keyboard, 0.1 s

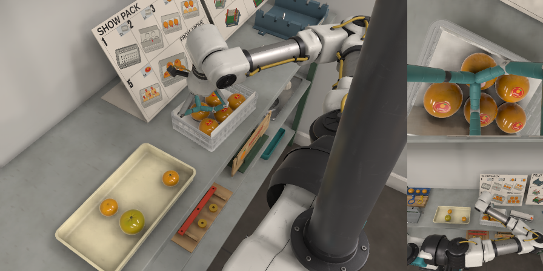R -6 755 731, -7 97 24, 68 -13 72, 0, tips 0 -5 166, 5 3 167, -5 3 166. Base. Camera 1628, 1 76 65, 100 -1 0

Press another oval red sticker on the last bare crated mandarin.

> r2 s1 thumb 0 1 0 index -1 0 0 middle 1 -1 -1
